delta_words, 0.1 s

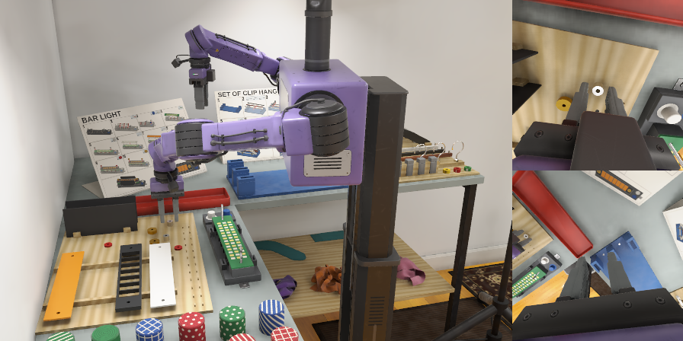R -183 409 1696, 0 100 1, 21 -1 98, 32. L -265 684 1409, 0 100 0, 98 0 20, 30. Base. Camera 1540, 0 36 93, 100 1 0

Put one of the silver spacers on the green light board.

R right 0 L down 12 tipaway 0 B500500500
